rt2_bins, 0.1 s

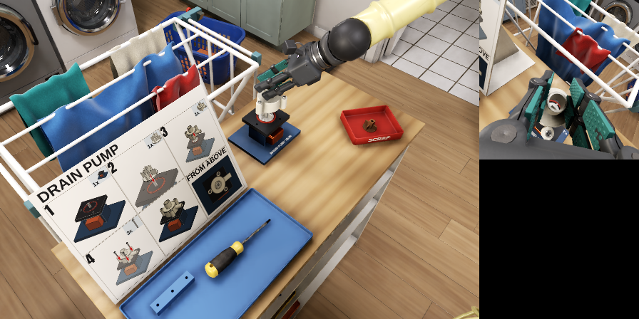R 801 -249 202, 68 29 -68, 40 -92 1, 27. Camera 418 387 817, 37 -51 -78, -80 -60 0

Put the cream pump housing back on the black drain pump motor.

0 129 128 120 128 128 128 254
